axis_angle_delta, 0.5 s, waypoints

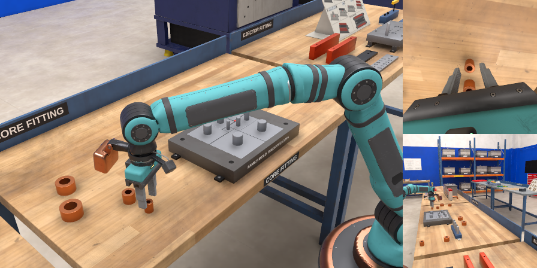R 540 680 906, 0 0 -100, -33 94 0, 44. Camera -150 1231 1619, 57 -64 -51, -75 -66 -2

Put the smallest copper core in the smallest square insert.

position: 0.0 0.0 -2.5; rotation: -0.66 0.75 -0.04 0.1; gripper: 0.0
